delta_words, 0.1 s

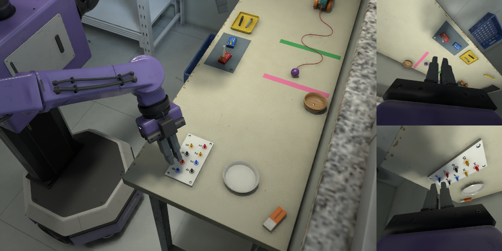R -39 683 409, 26 88 -39, 83 0 56, 11. L 89 524 774, 26 97 3, -8 -1 100, 11. Camera 740, 0 81 59, 100 0 0

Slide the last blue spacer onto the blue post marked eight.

R left 16 up 29 away 1 tipaway 2 tipleft 2 L right 0
